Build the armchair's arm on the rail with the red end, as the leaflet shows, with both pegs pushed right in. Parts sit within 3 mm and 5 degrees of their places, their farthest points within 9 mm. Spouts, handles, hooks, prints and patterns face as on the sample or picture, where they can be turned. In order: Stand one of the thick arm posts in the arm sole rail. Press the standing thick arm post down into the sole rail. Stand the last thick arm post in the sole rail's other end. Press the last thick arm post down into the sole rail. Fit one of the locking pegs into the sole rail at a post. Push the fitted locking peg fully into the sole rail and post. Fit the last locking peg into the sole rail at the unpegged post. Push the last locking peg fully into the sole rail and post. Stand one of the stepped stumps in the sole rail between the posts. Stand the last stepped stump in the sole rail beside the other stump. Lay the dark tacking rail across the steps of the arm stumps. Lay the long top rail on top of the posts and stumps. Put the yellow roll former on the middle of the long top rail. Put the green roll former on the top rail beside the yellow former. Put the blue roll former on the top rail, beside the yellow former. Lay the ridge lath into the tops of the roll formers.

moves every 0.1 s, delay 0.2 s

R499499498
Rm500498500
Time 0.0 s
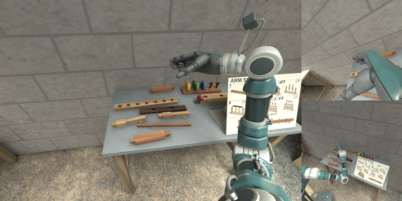C539 R519545348406534493493503600096t515488623i521606624m504606625r487607622l472604602e584605301 E472539

Ri498500500m500481499r500489501l500498501
R500500499i496500500m500456485r500458494l502476507
Ri495500500m502444462r502436467l506446496
Rm502457456r503448447l507438468
Ri498500500m502481467r502476454l504461454
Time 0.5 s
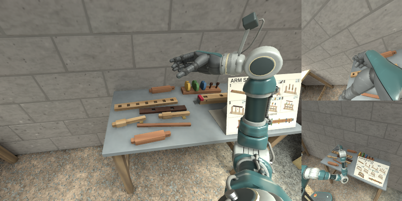C539 R520545348406534493493503600081t515488623i518606624m504563611r488565615l474579609e584605301 E472539

Rr501496475l502487462
Rm500499493l500501484
Rm500500496r500500498l501500495
R499498498r500500498
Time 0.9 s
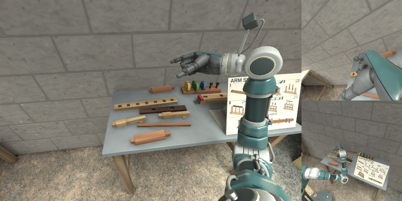C539 R520545348406534493493503600072t515488623i516605624m506544577r490540568l478539562e584605301 E472539

R499495498l500500498e500496500
R499490499e499492499
R500486499l500500499e499488499
R500483498e499485499
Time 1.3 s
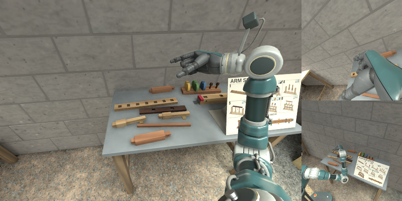C539 R519544348406534493493503600072t515488623i516605624m506544575r490540566l478539560e584605301 E472539

R499479498e500481500
R499475498e501477501
R499473499e502475502
R500476499e501478501
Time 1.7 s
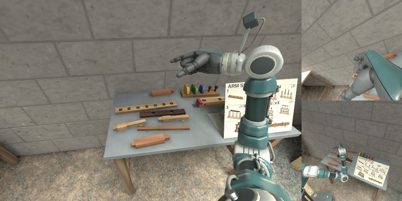C539 R519544348406534493493503600072t515488623i516605624m506544575r490540566l478539560e585604302 E472539

R500479498e500481499
R500480498e499482499
R499479498e499481500
R499480499e499482499
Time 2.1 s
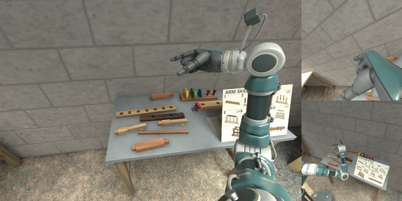C539 R520543348406534493493503600072t515488623i516605624m506544575r490540566l478539560e585603302 E472539

R499479499e499481499
R500478498e499480499
R499477498e500479500
R499479498e500480500
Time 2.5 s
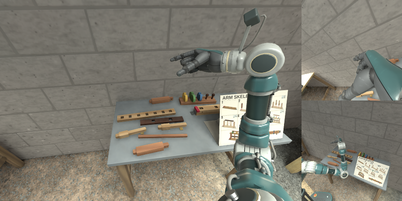C539 R520543348406534493493503600072t515488623i516605624m506544575r490540566l478539560e585603302 E472539

R499480498e500482499
R500480499e499482499
R500479499e499481499
R499479498e499481499
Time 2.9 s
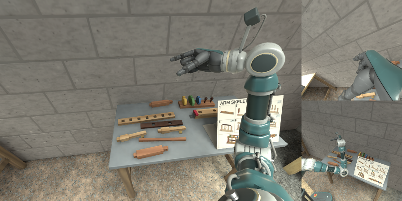C539 R519543348406534493493503600072t515488623i516605624m506544575r490540566l478539560e585604302 E472539

R499479498e499481499
R499478498e499481499
R500477498e500479500
R500479498e500481499
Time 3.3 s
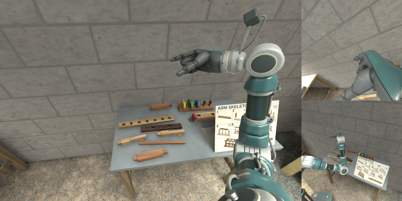C539 R519543348406534493493503600072t515488623i516605624m506544575r490540566l478539560e585604302 E472539

R499479498e500481499
R499479498e499480500
R499479498e499481500
R499480499e499482499
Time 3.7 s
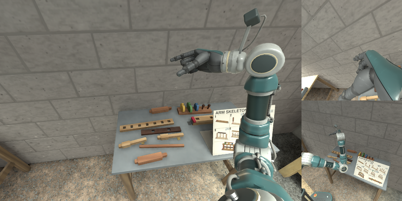C539 R519543348406534493493503600072t515488623i516605624m506544575r490540566l478539560e585603302 E472539

R499479499e500481499
R500479498e500481499
R500481498e498483498
R499486498e497488497
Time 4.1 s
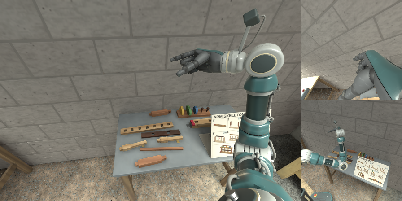C539 R519543348406534493493503600072t515488623i516605624m506544575r490540566l478539560e585605302 E472539

R499491498e498492497
R499495498e499496499
hold
hold
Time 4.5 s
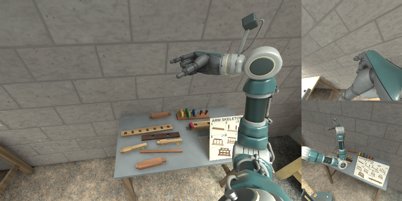C539 R519545348406534493493503600072t515488623i516605624m506544575r490540566l478539560e584605301 E472539

B501499500
B506494500
B515486499
B526476499
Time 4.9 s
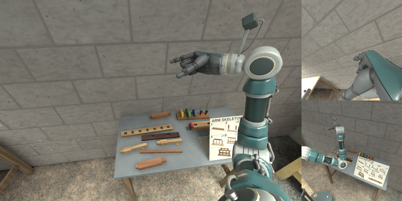C539 R519544348406534493493502600072t515488623i516605624m506544575r490540566l478539560e584605302 E472539

B535467499
B541461499
B544458499
B544458498
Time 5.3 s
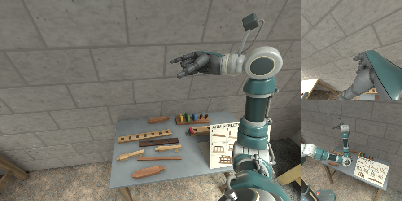C539 R520545348406534493493503600072t515488623i516605624m506544575r490540566l478539560e583605298 E472539

B542460498
B537465498
B530472499
B522480500
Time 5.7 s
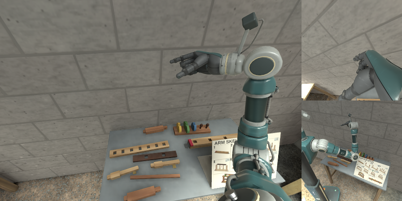C539 R519545347406534492493503600072t515488623i516605624m506544575r490540566l478539560e584605300 E472539

B512489500
hold
hold
hold
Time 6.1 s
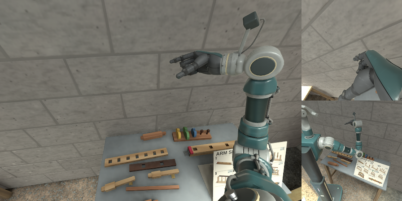C539 R519545346406534492493503600072t515488623i516605624m506544575r490540566l478539560e584605300 E472539

hold
hold
hold
hold
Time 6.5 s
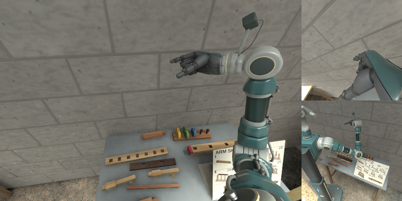C539 R519545348406534493493503600072t515488623i516605624m506544575r490540566l478539560e584605301 E472539

hold
hold
hold
E494501
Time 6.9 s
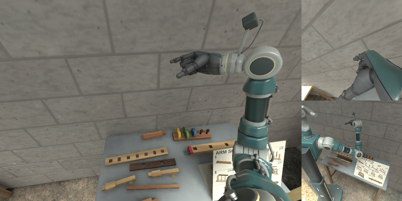C539 R519545348406534493493503600072t515488623i516605624m506544575r490540566l478539560e584605301 E472539

E473506
E442514
E408522
E382528
E367531
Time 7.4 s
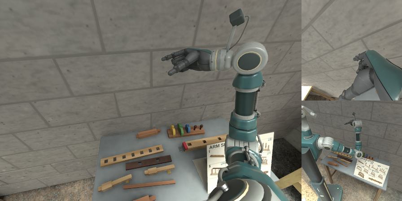C542 R495544349410534474473503596072t515488623i516605624m506544575r490540566l478539560e568604317 E460542

E366531
E379528
E405522
E441514
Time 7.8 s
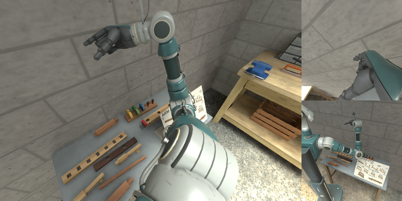C549 R431541328438534430426503567072t515488623i516605624m506544575r490540566l478539560e510601340 E428549

hold
hold
hold
hold
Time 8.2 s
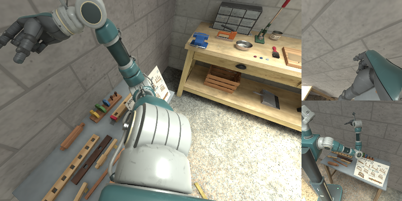C552 R413540313453534418414503551072t515488623i516605624m506544575r490540566l478539560e487600340 E416552

hold
hold
R502484499t500502501i500498501
R502467500t500507501i499493501
R504455502t500512501i499489501
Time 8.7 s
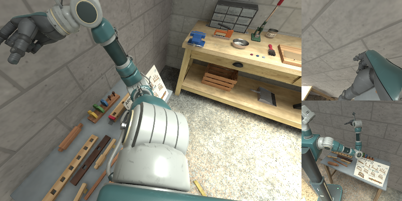C552 R412537313454534418414503550072t515488623i516605624m506544575r490540566l478539560e487598342 E416552

R506450504t500514501i500488501
R509447508i500487500
R512448512i500487500
R516451517t500503498i500490500
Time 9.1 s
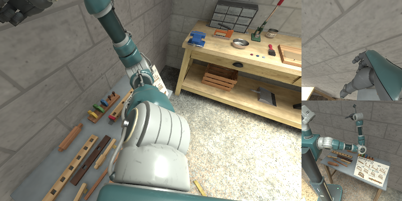C552 R415514316454535418414503550047t515504626i515588625m506544575r490540566l478539560e489577351 E416552

R519454521t500507499
R523460527t500502500i500497500
R526466532t500513500i501486499m500500497r500501498l501500498
R528473536501501500500t500503500i500499500m500500499r500501500l501500500
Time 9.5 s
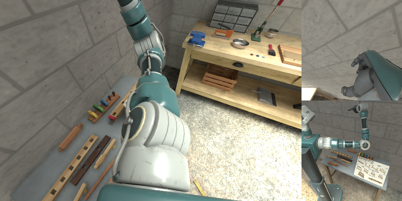C552 R421497326453534419414503551039t515508624i515581625m506544575r490540566l478539560e501555355 E416552

R530479538503503498500t500504500i500502500
R531485538507507495500r500500501l500500501
R532490537510510493500m500500501
R531497536511512491500
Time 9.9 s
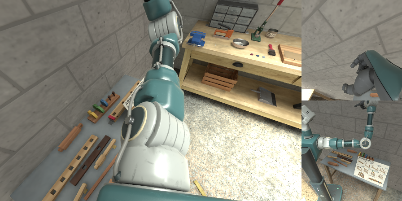C552 R435488346450542425418503557034t515513625i515579625m506544574r490540566l479539560e514542353 E416552

R530504535510513490500
R527514534510513490500
R524524531510513489500
R520534527509513488500
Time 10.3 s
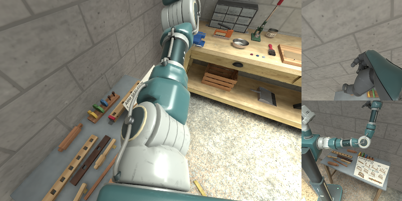C552 R446490361444558440429504570034t515513625i515580625m506544574r490540566l479539560e521536351 E416552

R517538522508512488500
R510531514506509490500e477528509
R504521506505507493500e490517504
R503517502504505494500e513508499
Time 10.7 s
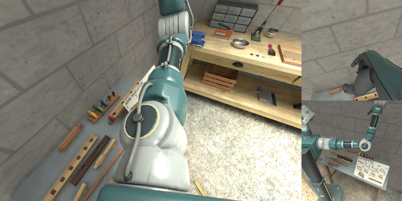C552 R454505372446572457442505582034t515513625i515580625m506544574r490540566l479539560e515547354 E416552

R505518503503505494500e530502494
R507520505503506494500e538500490
R507531508505508491500e547497484
R507541510506511488500e549496480
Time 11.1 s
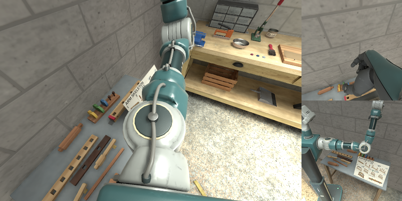C552 R456516376450580467451506587034t515513625i515580625m506544574r490540566l479539560e525548352 E416552

R507546509505512487500
R506548508504512487500
R504549508504513486500
R503544506503512487500
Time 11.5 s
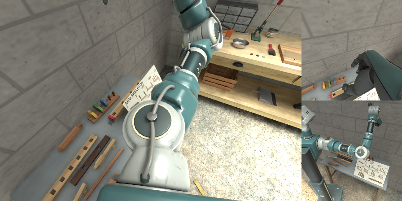C552 R459534381460589479466507594034t515513625i515580625m506544574r490540566l479539560e542547345 E416552

R501526502502507492500
hold
R500499499
hold
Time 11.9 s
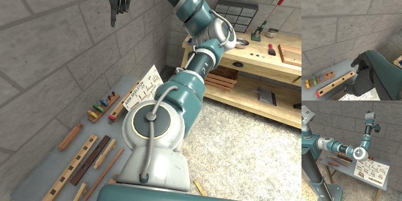C552 R461547383470594486478507597034t515513625i515580625m506544574r490540566l479539560e546546342 E416552

hold
hold
R498499498
R498499497
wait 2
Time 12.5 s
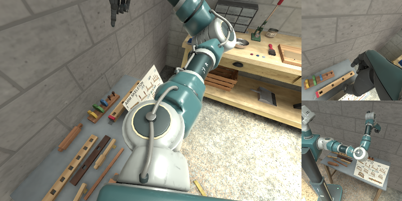C552 R461547383470594486478507597034t515513625i515580625m506544574r490540566l479539560e546546342 E416552

R500503499500501499500
R501521501501505494500
R501540504501509488500
R501550505501512486500
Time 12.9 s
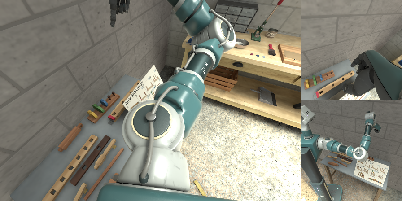C552 R461548383471595487480507598034t515513625i515580625m506544574r490540566l479539560e547546342 E416552

R500552505501512486500
R500551504500512486500e488496507
R500551504499512485500
R499552504498512485500
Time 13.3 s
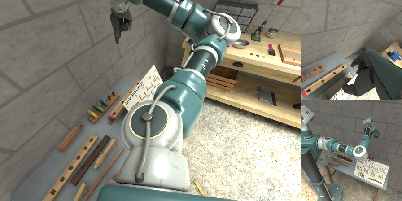C552 R462570386489599492498508600034t515513625i515580625m506544574r490540566l479539560e545543343 E416552

R499553504497512486500
R499553503497512486500
R500553503496512486500
R499553503495512487500
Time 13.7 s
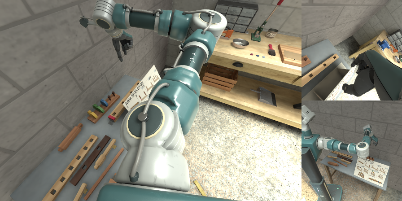C552 R463594388509599488518510598034t515513625i515580625m506544574r490540566l479539560e534542348 E416552

R499553503495512487500
R500553502496509489500
R500553501497506493500
R501553501498503497500
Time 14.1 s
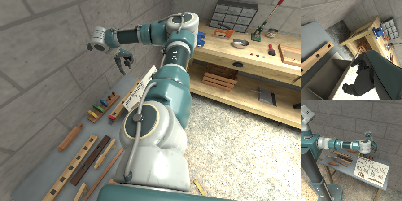C552 R464620389528593478539510592034t515513625i515580625m506544574r490540566l479539560e518548353 E416552

R502553500500501499500
R502552500
R501550500500500500500
R500543500
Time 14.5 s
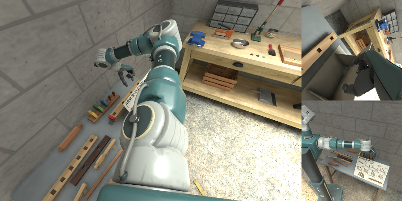C552 R465641390530592475542510590034t515513625i515580625m506544574r490540566l479539560e508554355 E416552

R500536500
R501533499
R501533498
R501533498
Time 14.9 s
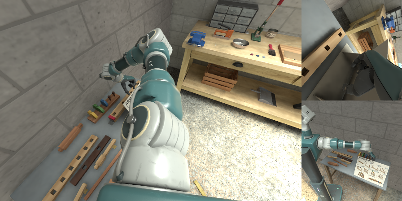C552 R465660390531592475542511590034t515513625i515580625m506544574r490540566l479539560e501561355 E416552

R501533499e479519497
R501533499
R500530499
R502519498
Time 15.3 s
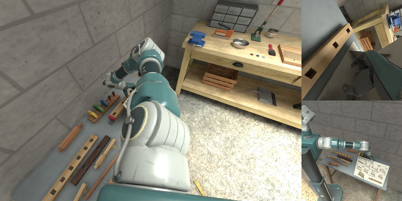C552 R465676390530592475542511590034t515513625i515580625m506544574r490540566l479539560e493569353 E416552

R501505499
hold
hold
hold
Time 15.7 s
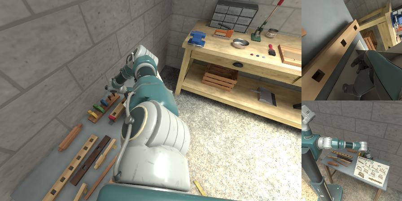C552 R465682390530592475542510590034t515513625i515580625m506544574r490540566l479539560e491572352 E416552

hold
R501499499
hold
R502499499
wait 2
R502508498500501500500
R503518498
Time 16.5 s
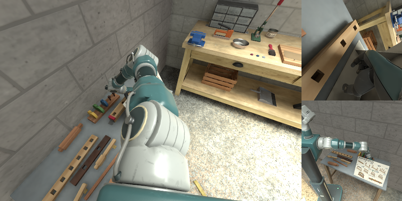C552 R466682391530592475542510590034t515513625i515580625m506544574r490540566l479539560e491572352 E416552

R503523498
R502522499
R502518499
R502513498
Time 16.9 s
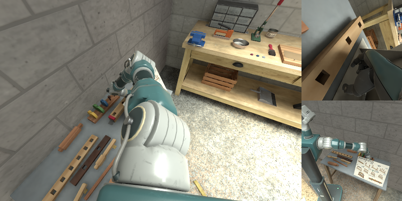C552 R466691390530592475543511590034t515513625i515580625m506544574r490540566l479539560e487579350 E416552

R501507498
hold
hold
R504500498
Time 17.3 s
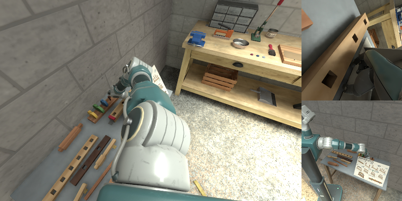C552 R467694390530592475543510590034t515513625i515580625m506544574r490540566l479539560e485582349 E416552

R506502496500501500500i500501500
R509502495
R511502493
R513502492
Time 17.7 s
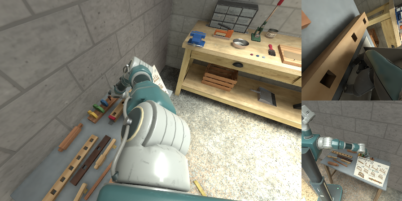C552 R469695390530592475544510590034t515513625i515580625m506544574r490540566l479539560e486582349 E416552

R514502491
R516502491499500500500
R515502491
R512502493i499502501
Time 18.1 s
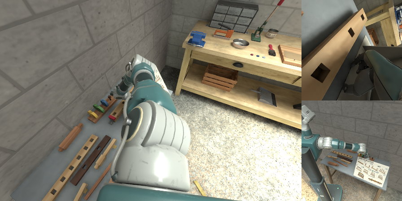C552 R473694388530592476543510590034t515513625i516580625m506544574r490540566l479539560e490579351 E416552

hold
hold
hold
R502492498
R500481499
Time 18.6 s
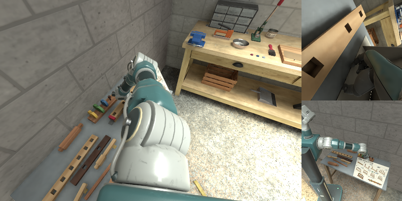C552 R474694387530592476543510590033t515513625i516579626m506544574r490540566l479539560e491578351 E416552

R496472502
R493469502i500499500
R492470502500500500500
R493475502
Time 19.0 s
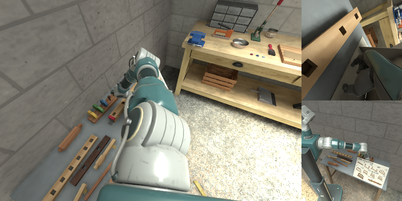C552 R472684388530592475543510590034t515513625i515581626m506544574r490540566l479539560e494572353 E416552

R497485501
hold
R501499499
hold
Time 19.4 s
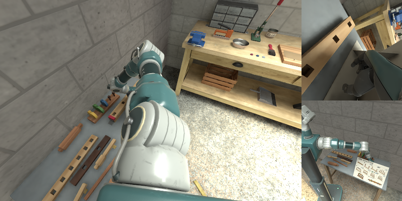C552 R470677389530592475543510590034t515513625i515581626m506544574r490540566l479539560e496568354 E416552

hold
hold
hold
R501500499
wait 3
R493499484501495500500
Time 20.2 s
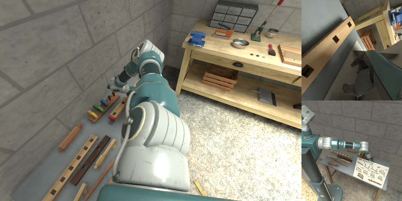C552 R471678389530592475543510590034t515513625i515581626m506544574r490540566l479539560e496568354 E416552

R484499469501489500500
R479499460501486500500
R477499457501485500500
R474499454501484500500e488506498
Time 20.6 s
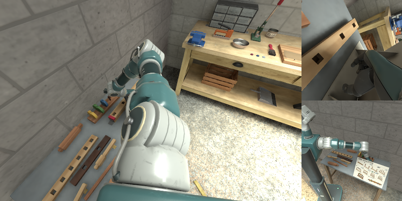C552 R465678378533592480531509595034t515513625i515581626m506544574r490540566l479539560e496568354 E416552

R471499452501483500500e484508497
R469499451501482501500e481511496
R469498452501482501500
R468498453501482501500
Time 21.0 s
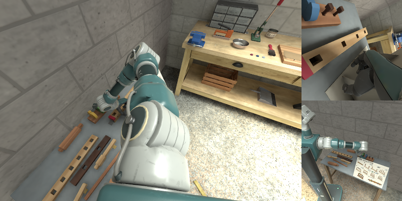C552 R453678358537593491505508600034t515513625i515581626m506544574r490540566l479539560e490571353 E416552

R466498454501482500500
R464497456501482500500
R463497458501482501500
R461496459501482501500e469513486
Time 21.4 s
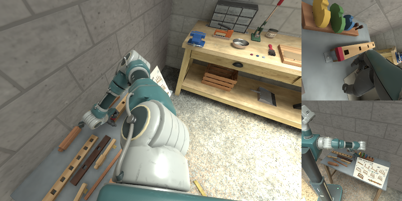C552 R436677336537593504474506596034t515513625i515581626m506544574r490540566l479539560e480578349 E416552

R459496462501482501500e468510485
R457495465501482501500
R456494469501483501500
R453493474500482501500
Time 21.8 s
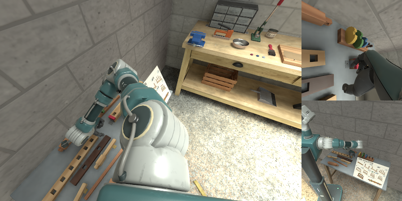C552 R421675323534593514452505588034t515513625i515581626m506544574r490540566l479539560e467583342 E416552

R450493478500482501500
R449492483501482502500e474498484
R448492486501482502500e475495484
R448494488500482502500e478497484
